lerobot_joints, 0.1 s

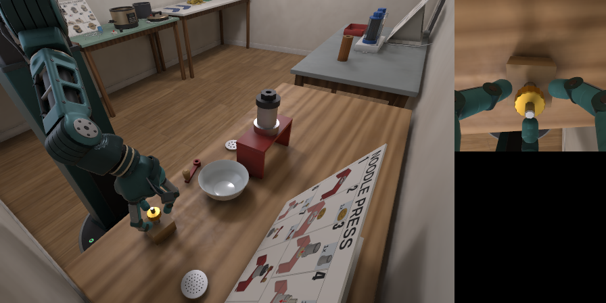R joints 30 30 32 45 -64 77, 487 -152 74, 0 0 -100, -61 -79 0, 44, tips 0 -30 153, 26 15 153, -26 15 152. Torso joints 839. Base. Camera 828 -334 526, -43 64 -64, 85 53 -5
{"j1.pos": 29.7, "j2.pos": 30.4, "j3.pos": 32.1, "j4.pos": 44.8, "j5.pos": -64.4, "j6.pos": 77.0, "grip.pos": 30, "thumb_x.pos": 0.0, "thumb_y.pos": -30.2, "thumb_z.pos": 152.7, "index_x.pos": 26.2, "index_y.pos": 15.1, "index_z.pos": 153.0, "middle_x.pos": -26.2, "middle_y.pos": 15.1, "middle_z.pos": 152.3, "t1.pos": 838.8, "forward.pos": 0.0, "left.pos": 0.0, "turn_left.pos": 0.0}

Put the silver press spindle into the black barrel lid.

{"j1.pos": 29.7, "j2.pos": 30.4, "j3.pos": 32.0, "j4.pos": 44.8, "j5.pos": -64.4, "j6.pos": 77.0, "grip.pos": 23, "thumb_x.pos": 0.0, "thumb_y.pos": -24.2, "thumb_z.pos": 152.7, "index_x.pos": 21.2, "index_y.pos": 12.1, "index_z.pos": 153.0, "middle_x.pos": -22.6, "middle_y.pos": 13.1, "middle_z.pos": 152.7, "t1.pos": 838.8, "forward.pos": -0.1, "left.pos": 0.0, "turn_left.pos": 0.0}
